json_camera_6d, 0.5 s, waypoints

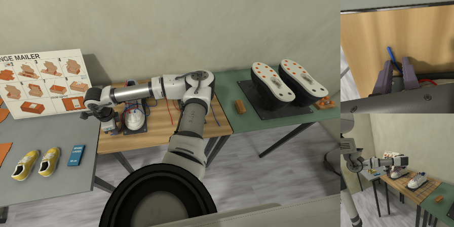R -260 79 685, 1 58 81, -31 -77 55, 18. Base. Head -9 54. Camera 619, 0 -59 -80
{"arm": {"position": [-0.260, 0.079, 0.685], "rotation": [-0.950, 0.260, -0.171, -0.311, -0.772, 0.555], "gripper": 0.018}, "base": [0.000, 0.000, 0.000], "head": [-0.164, 0.934]}

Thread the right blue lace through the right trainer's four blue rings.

{"arm": {"position": [-0.257, 0.089, 0.691], "rotation": [-0.902, 0.354, -0.246, -0.431, -0.728, 0.533], "gripper": 0.000}, "base": [0.000, 0.000, -0.001], "head": [-0.157, 0.929]}
